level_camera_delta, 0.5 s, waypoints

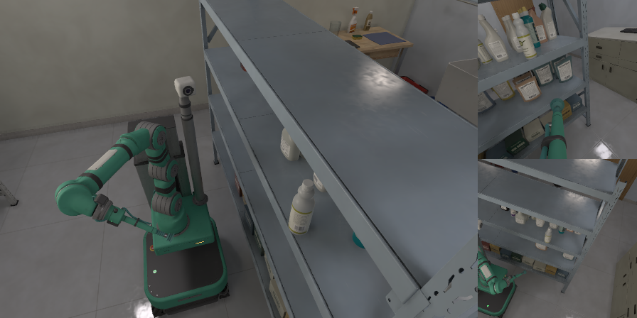R -215 770 481, 87 48 -14, -20 7 -98, 40. Camera 776, -1 67 74, 100 1 0

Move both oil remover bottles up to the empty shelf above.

R682460508488455463500
